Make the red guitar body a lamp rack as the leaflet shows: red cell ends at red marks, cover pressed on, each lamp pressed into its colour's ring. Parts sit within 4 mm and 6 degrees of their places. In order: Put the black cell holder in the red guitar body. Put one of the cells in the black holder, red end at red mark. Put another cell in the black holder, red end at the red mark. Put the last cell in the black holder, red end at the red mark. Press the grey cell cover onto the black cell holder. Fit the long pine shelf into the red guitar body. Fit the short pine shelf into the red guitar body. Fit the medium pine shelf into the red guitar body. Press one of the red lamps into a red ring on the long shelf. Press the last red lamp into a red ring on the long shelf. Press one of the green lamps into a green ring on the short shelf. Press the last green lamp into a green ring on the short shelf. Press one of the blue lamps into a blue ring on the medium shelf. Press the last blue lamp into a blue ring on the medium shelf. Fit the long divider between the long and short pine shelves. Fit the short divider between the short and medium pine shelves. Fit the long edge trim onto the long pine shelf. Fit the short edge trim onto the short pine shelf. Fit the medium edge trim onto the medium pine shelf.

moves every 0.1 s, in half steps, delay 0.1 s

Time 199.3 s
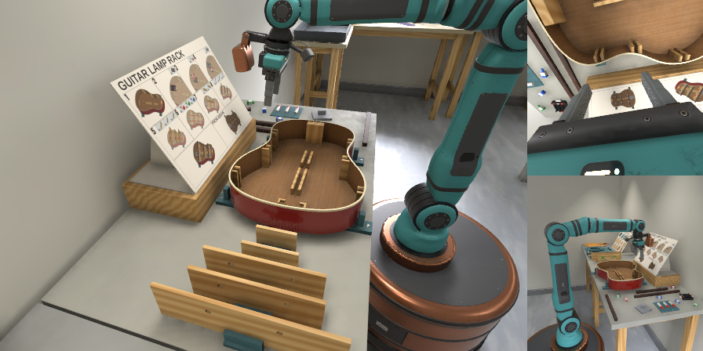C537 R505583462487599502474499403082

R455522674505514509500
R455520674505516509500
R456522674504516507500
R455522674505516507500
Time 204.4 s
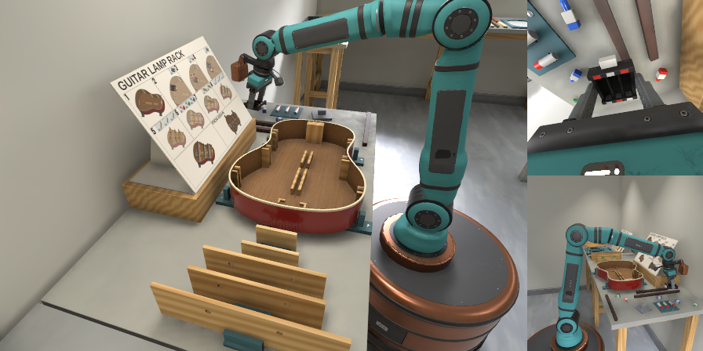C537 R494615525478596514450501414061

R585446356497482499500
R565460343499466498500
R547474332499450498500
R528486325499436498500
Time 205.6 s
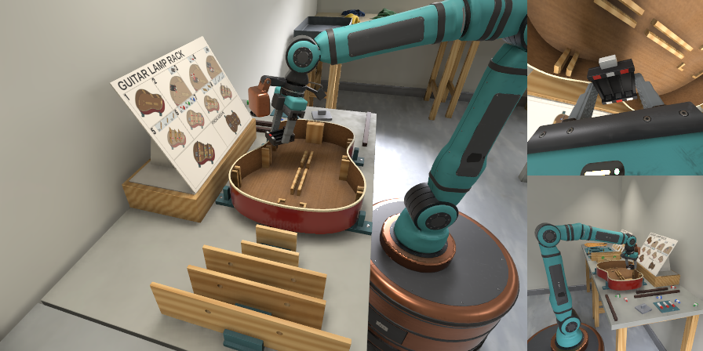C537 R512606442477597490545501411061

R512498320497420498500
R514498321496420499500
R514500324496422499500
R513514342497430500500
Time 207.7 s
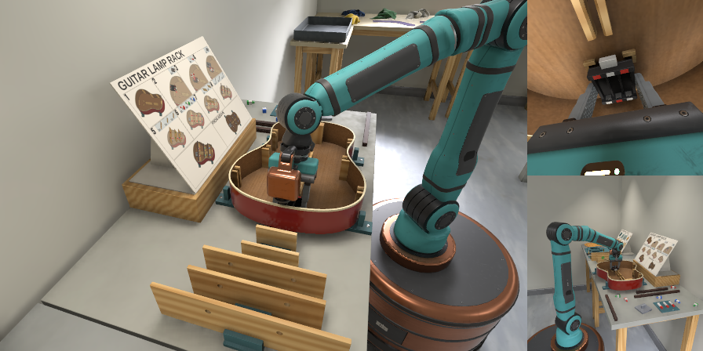C537 R516626390492597475595500470061

hold
R502500499
R502504499501498502500
R502510499
R502512499
R503512501
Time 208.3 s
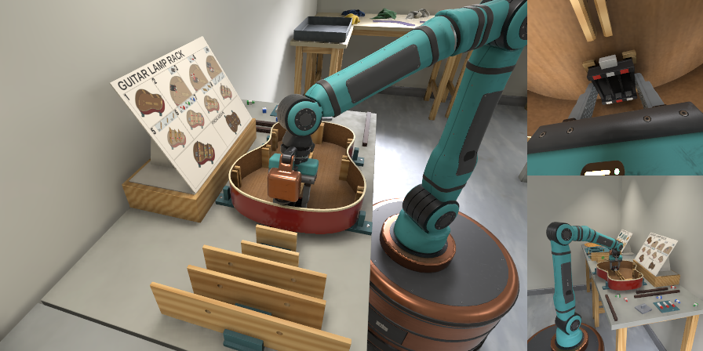C537 R516626390492597475595500470061

R503512501
R503508501
hold
R503498501
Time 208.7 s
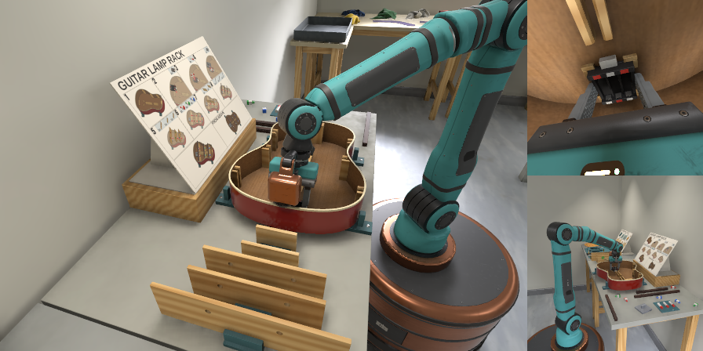C537 R516629390492597475595500470061

hold
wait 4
R502498499500500500510
hold
hold
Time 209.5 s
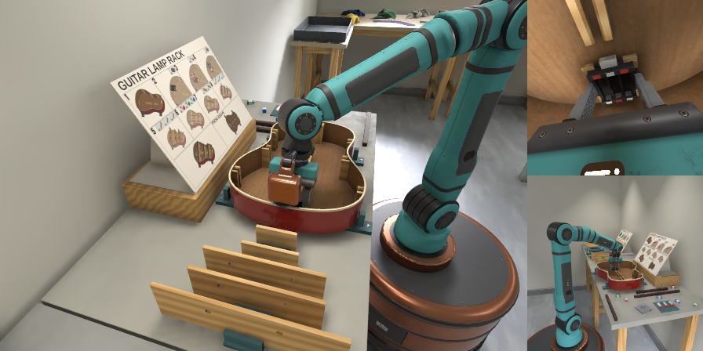C537 R516629390492597476595500470071

hold
R501494502
R501472502
R502444506
R504410526500508500500
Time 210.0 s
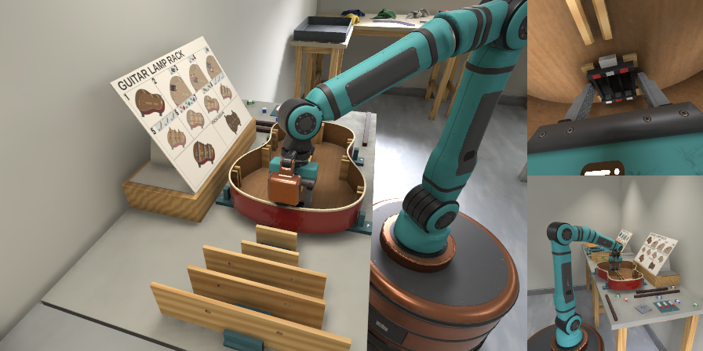C537 R516628390492597476595500470071

R507392555502518499460
R510398598504534499460
R513416633507548495467
R515434658509558494500
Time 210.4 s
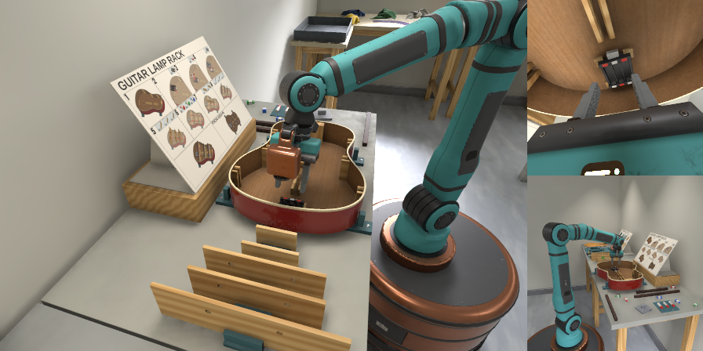C537 R516612397490597477593500462041

R515444669508560494500
R516448673509562495500
R519448673510560493500
R521448671509562492500
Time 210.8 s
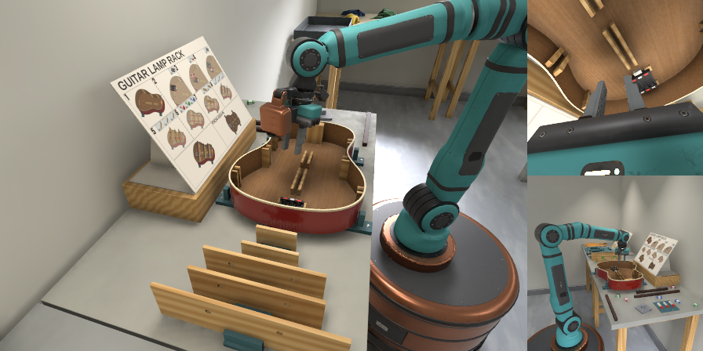C537 R519602424487598484575499434030

R519448672508560491500
R520448671507562491500
R520448671507560490500
R520448670506562489500
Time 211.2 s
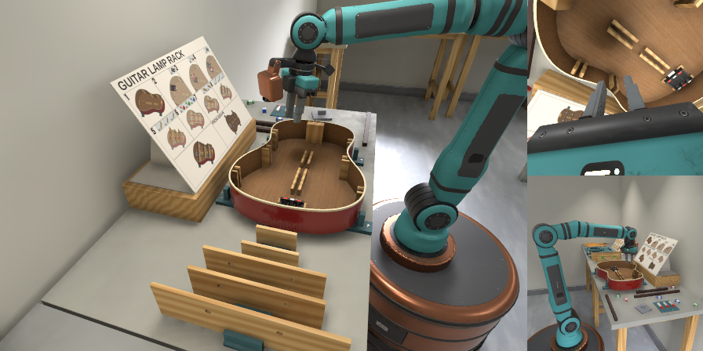C537 R522593453488599492547499412030

R520448669505562489500
R520446671506562489500
R519448668505560489500
R521448666504558488500
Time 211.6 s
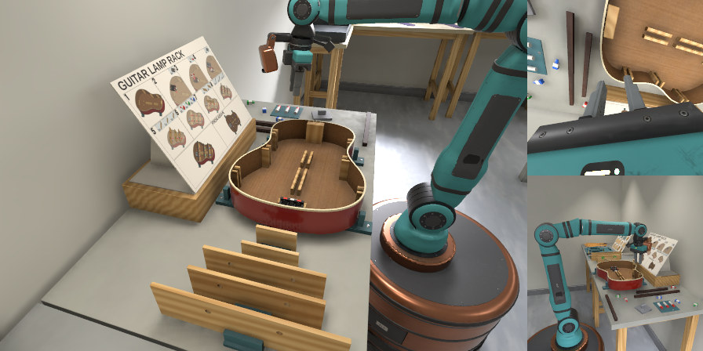C537 R525585481492600497513498401030

R519450659500556490500
R518458633502548492500
R513468605501538494500
R508480562501524496500
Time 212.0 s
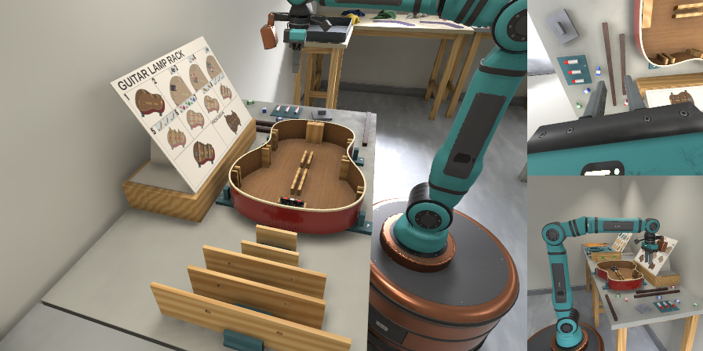C537 R528576508497600499480498402030

R506490530
hold
hold
hold
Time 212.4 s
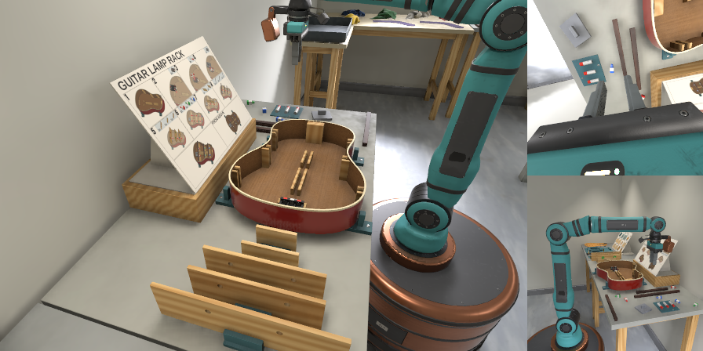C537 R529574516499600499470499405030

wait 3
R501498497
hold
hold
R499512509500514500500
R492530521500532500500
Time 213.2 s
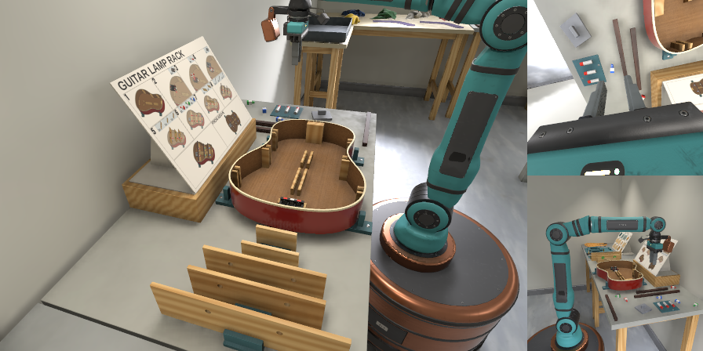C537 R529574516499600500470499405030

R484556541500558500500
R477574556500576500500
R474588566502590499500
R473594572502596499500
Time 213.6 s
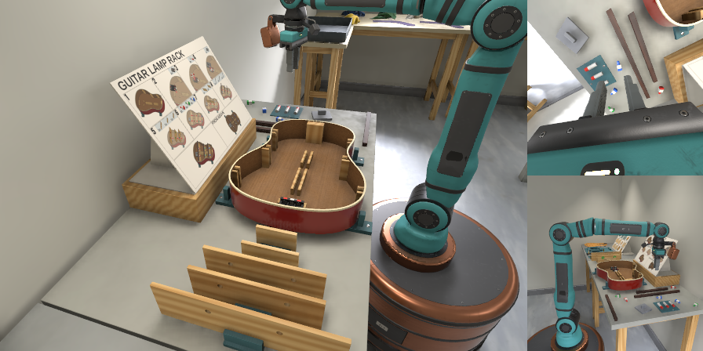C537 R526584523499600500440499420030

R472596574502598499500
R471596576500600500500
R471598574500600500500
R473598573502600501500
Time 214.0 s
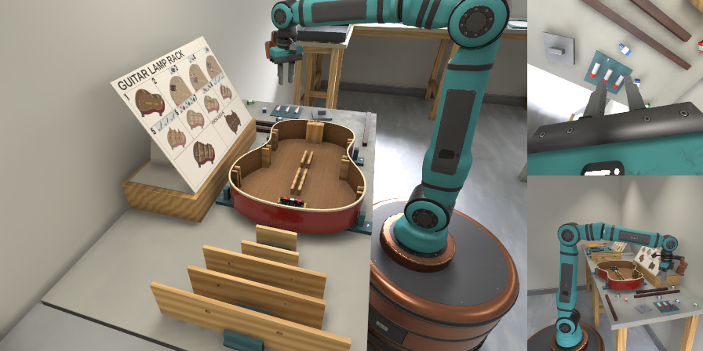C537 R521600536500600500406500465030

R474594569502594501500
R475590563502586500500
R482580544500562500500
R489568526500538500500
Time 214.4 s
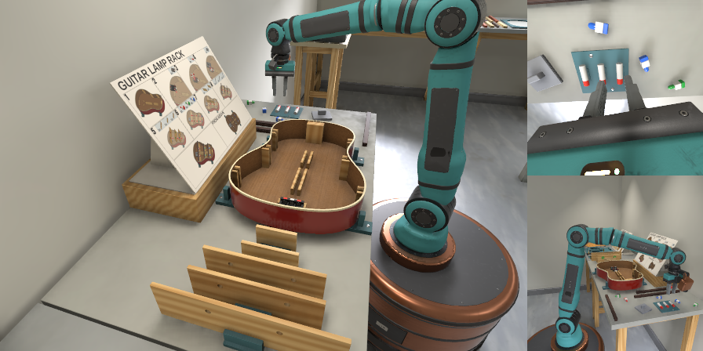C537 R516617547500600500402500519030

R498544511
hold
hold
hold
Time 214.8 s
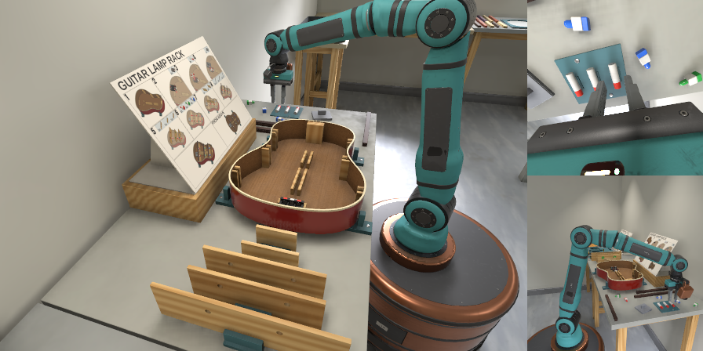C537 R515625550500600500405500530030

R502514499
R503532501
R503542501
R502538499
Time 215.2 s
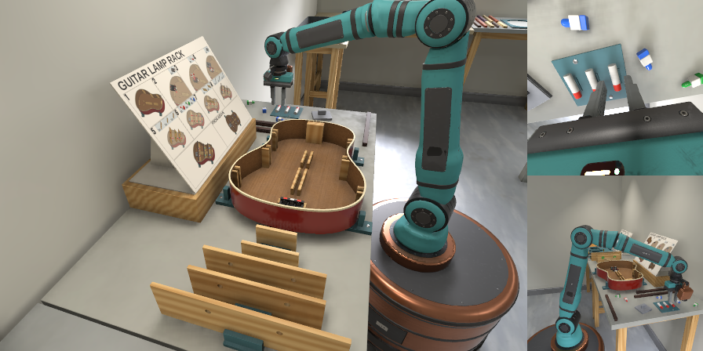C537 R515628550500600500405500530030

R501524497
R501510497503502501500
hold
R502496499500500500478
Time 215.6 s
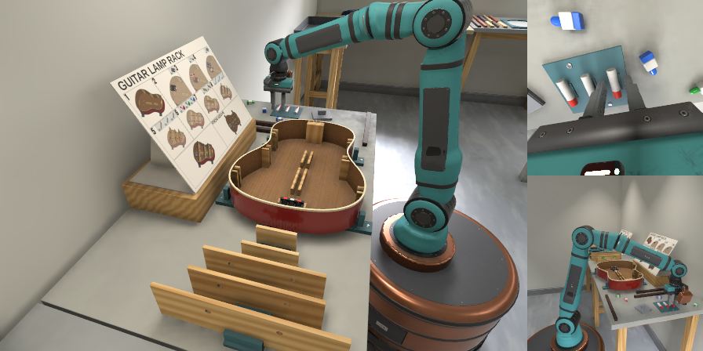C537 R515632550500600500405500530030

R502496499500500500500
R502498499
hold
hold
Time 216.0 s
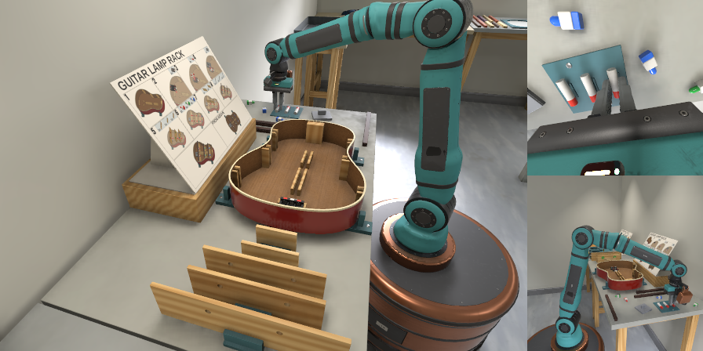C537 R515632550500600500405500530013

R501498497500500500495
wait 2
R501470497
R501438497
R503394495
R503372484
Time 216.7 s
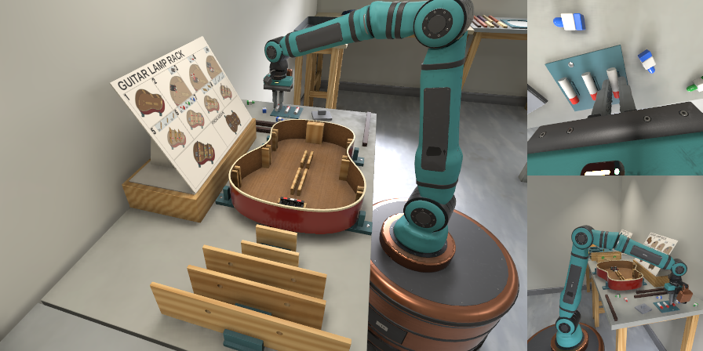C537 R515629550500600500405500530013

R503380451
R504406408
R506444366
R507472338
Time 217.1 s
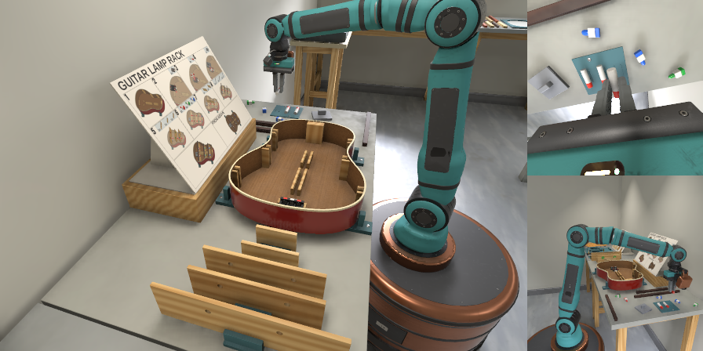C537 R515610544500600501405500531013

R507490324
R507498319
R507500319
R509500319
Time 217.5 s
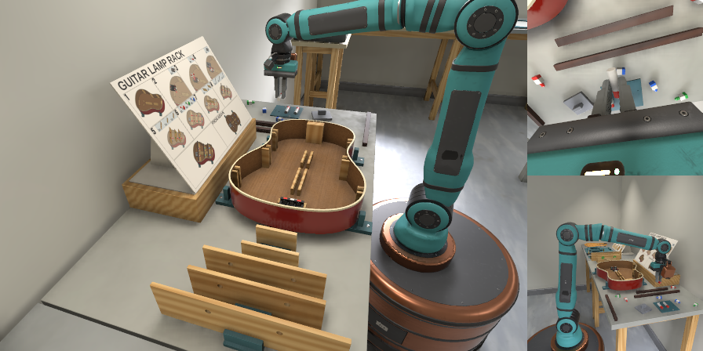C537 R516606516500600501405500530013

R507498317
R507498317
R507498317
R507498319
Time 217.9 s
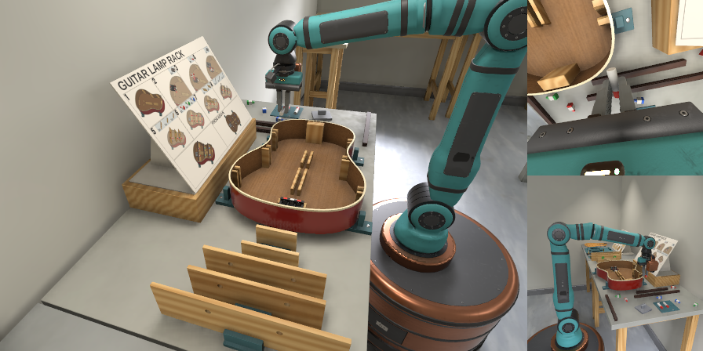C537 R517606486500600502405500531013

R507500317
R507498317
R507500317
R507500319
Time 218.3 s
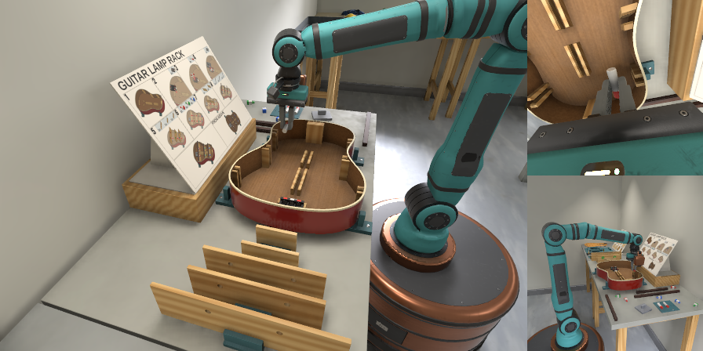C537 R518606456500600502405499530013

R507500319
R507500319
R507498317
R507500319
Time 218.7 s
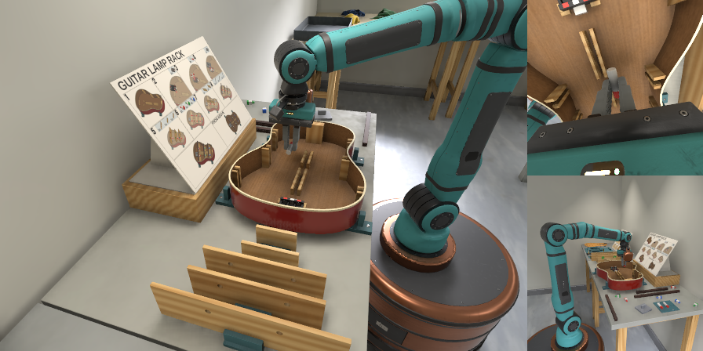C537 R519606426500600502405499531013

R506506330
R506518349
R506550393
R503578436
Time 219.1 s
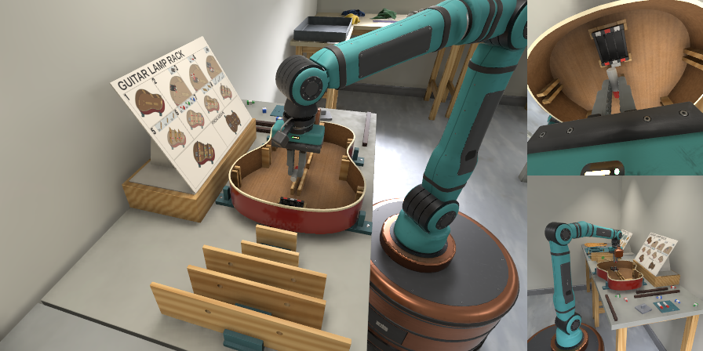C537 R520607397500600502405499530013

R502586474
R499574492
R502544499
hold
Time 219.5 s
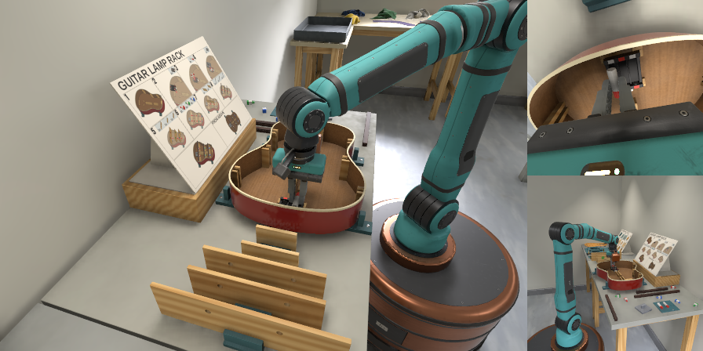C537 R520620389500600501405500530013

hold
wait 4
R501498504
hold
hold
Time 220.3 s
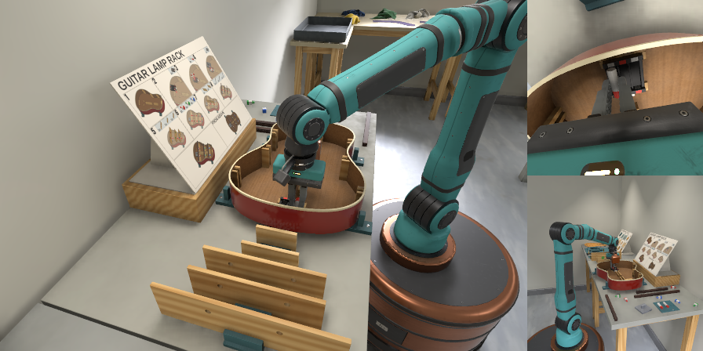C537 R520623389500600501405500530013

hold
hold
R501502504500498500500
R501506504
R501510504
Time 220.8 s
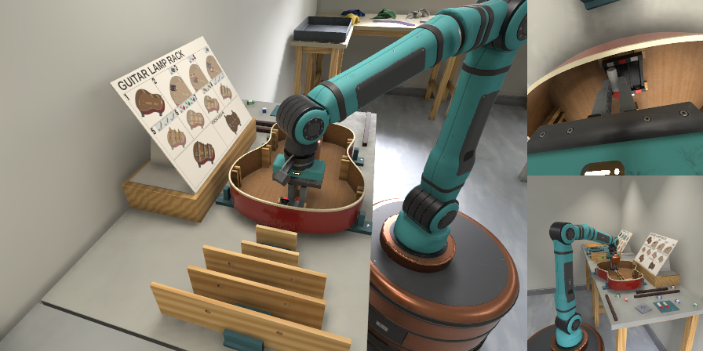C537 R520623389500600501405500530013

R503512503
R503512501
R503510501
R503506501
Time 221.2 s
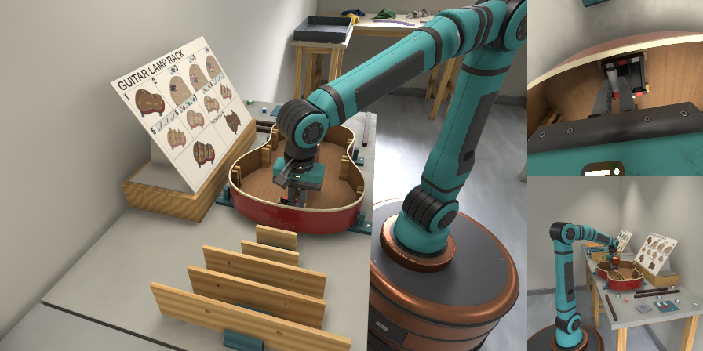C537 R520626389500600501404500530013

hold
hold
hold
R501498502498500501510
R501498502498500501506
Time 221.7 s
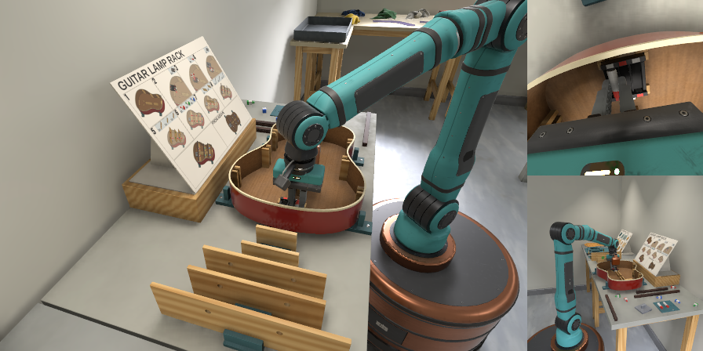C537 R520626389500600501404500530013

hold
hold
R503486501
R503462501
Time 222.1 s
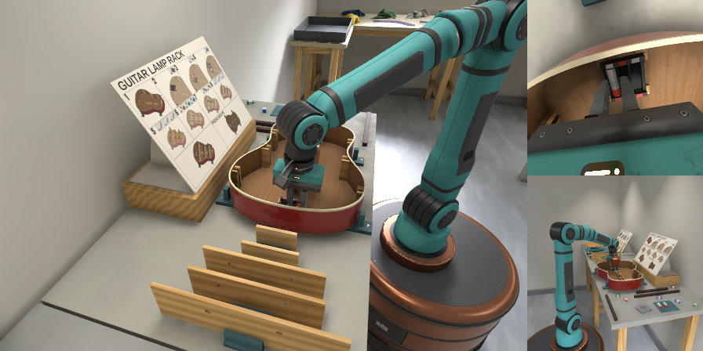C537 R520627390500600500404500530019

R503436518
R506418546
R509424585500500500511
R513446624
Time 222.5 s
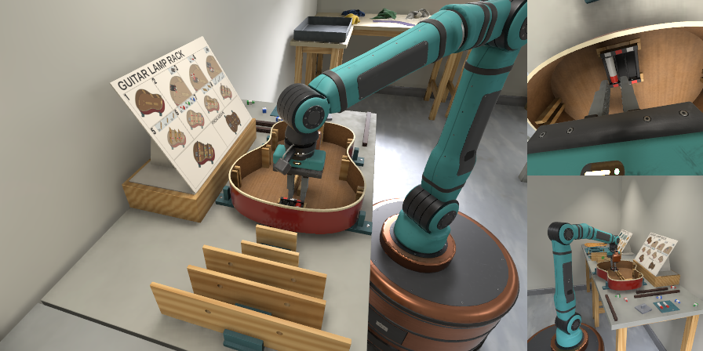C537 R521617394500600500404500529019

R515472650
R515486665
R516492669
R516492669
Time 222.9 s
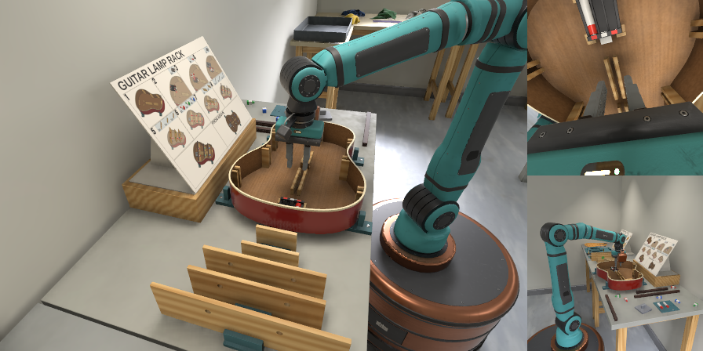C537 R523611418500600499404500529030

R518492668
R519492670
R519494670
R517492671
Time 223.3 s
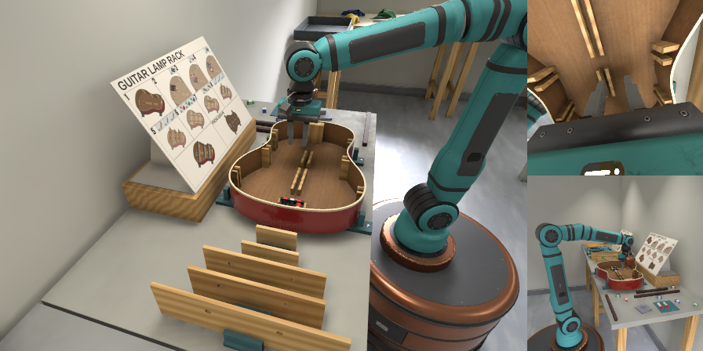C537 R525610446500600499404500529030

R516492669
R516492669
R517492671
R517494671
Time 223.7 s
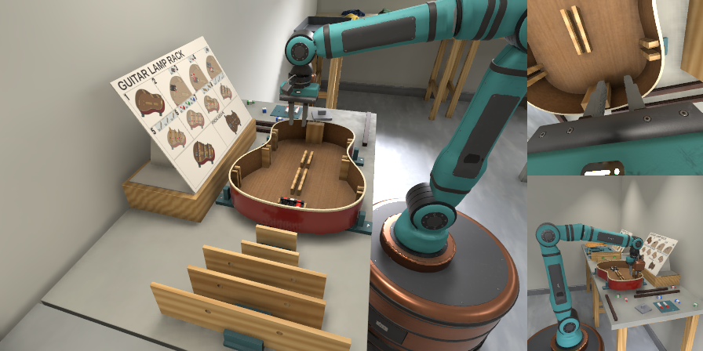C537 R528609474500600499404500529030

R517492671
R516492669
R519492670
R519494670
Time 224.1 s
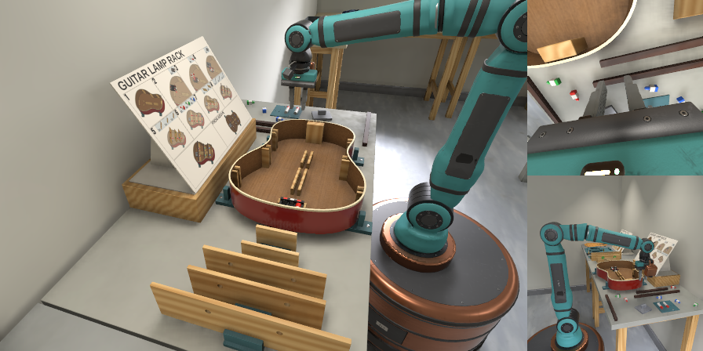C537 R530608502500600499404500529030

R518498668
R515506665
R515528650
R512560622
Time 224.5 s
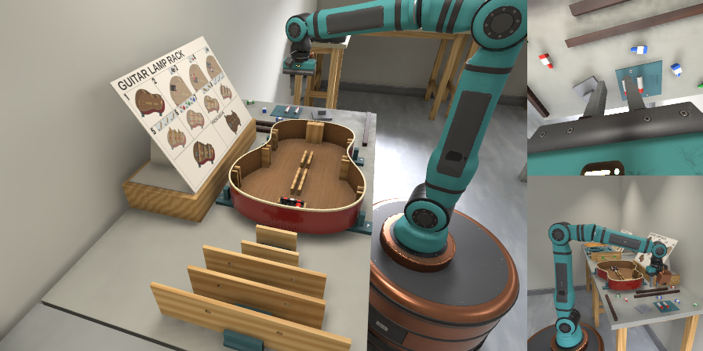C537 R533608530500600499404500529030

R509584585
R506588546
R502570520
R504540505
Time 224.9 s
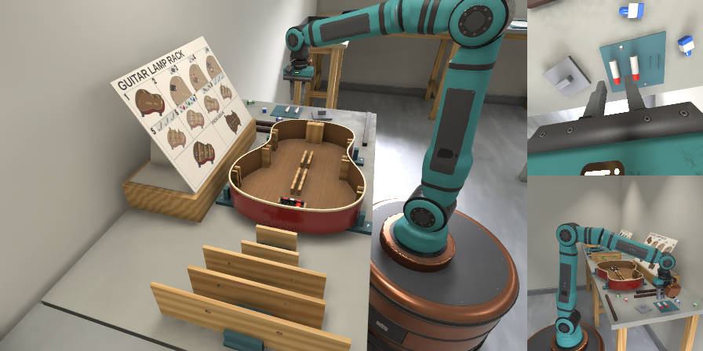C537 R534621544500600499404500529030

hold
R502502499
hold
hold
hold
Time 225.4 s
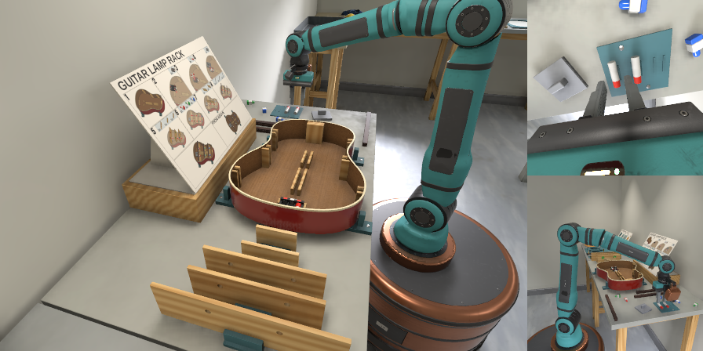C537 R534625545500600500404500529030

hold
R501498496
hold
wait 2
R503512497500502500500
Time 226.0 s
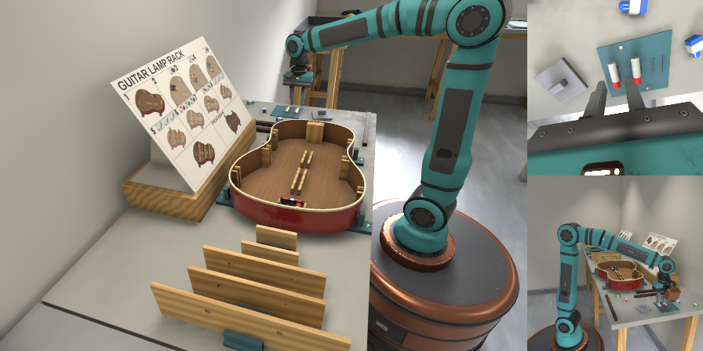C537 R534625544500600500404500529030

R503528495
R503538495
R501536497
R501522497
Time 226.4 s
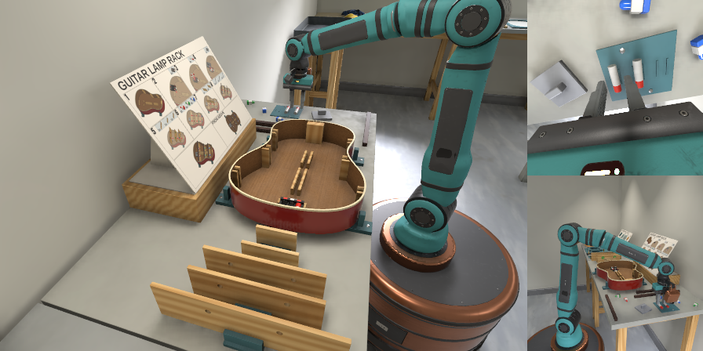C537 R534629544500600500405500530030

hold
hold
R502496499502500499478
hold
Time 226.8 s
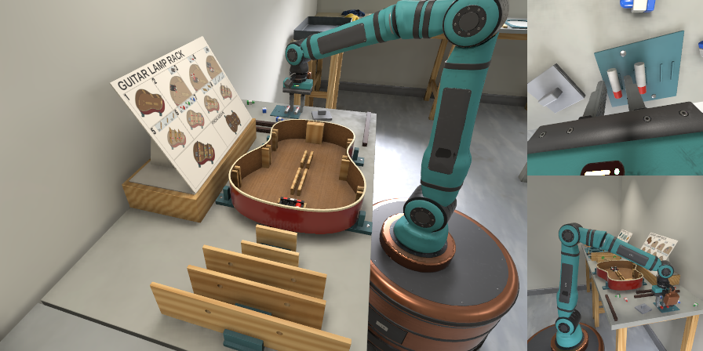C537 R534632544500600500405500530030

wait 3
R501498497500500500495
hold
hold
R502470499
R502438499
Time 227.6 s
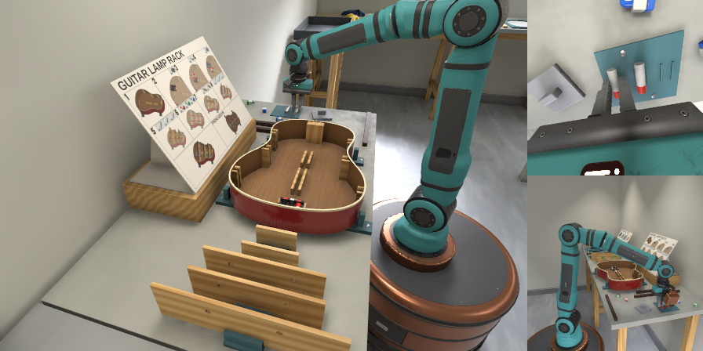C537 R534632544501600500405501530013

R502394499
R502372493
R499364477
R496374453
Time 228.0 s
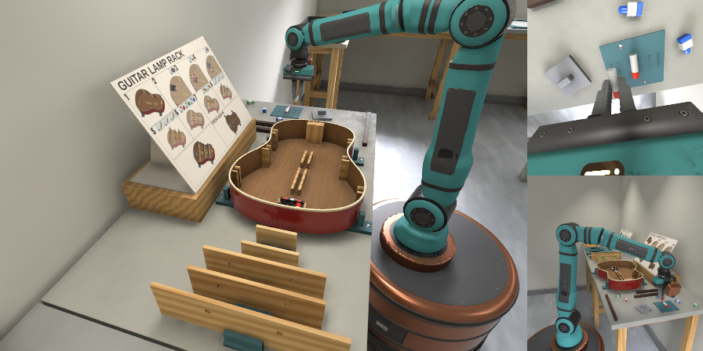C537 R534615544500600500405500530013

R488410409
R481450369
R477484337
R478498325
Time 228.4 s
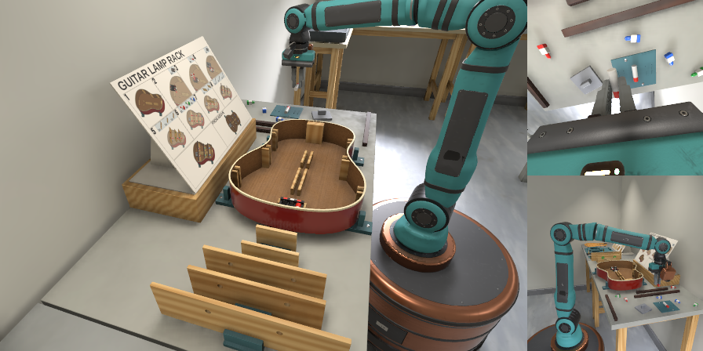C537 R532601528501600501405501530013

R476504321
R476506321
R475508321
R476506321
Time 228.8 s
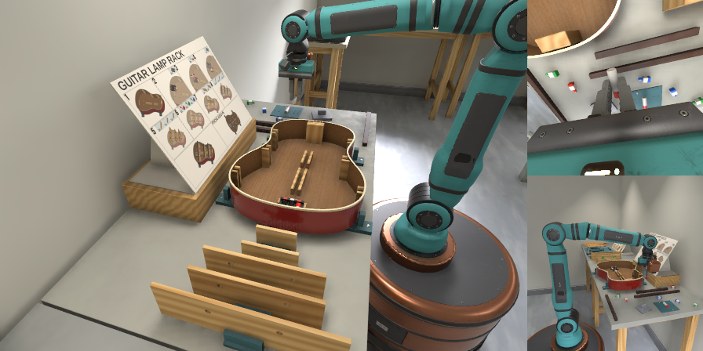C537 R527602499501600501405501530013

R476508321
R476506321
R475506321
R474506319
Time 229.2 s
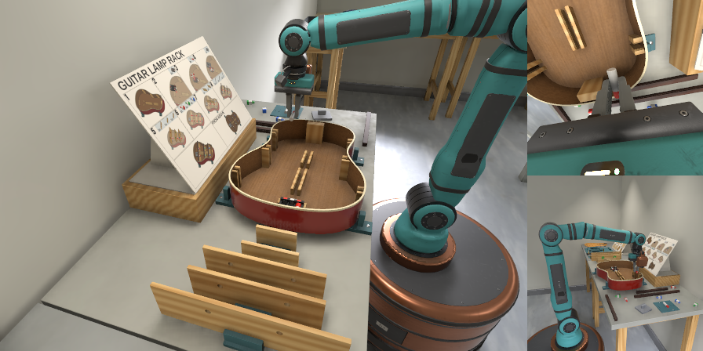C537 R523603469501600502405500530013

R474508319
R474508319
R474508321
R475506321
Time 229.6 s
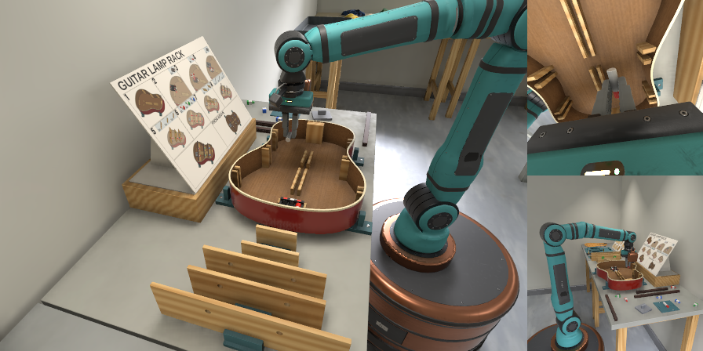C537 R519604439501600502405500530013

R474506321
R475508323
R478514333
R480524351
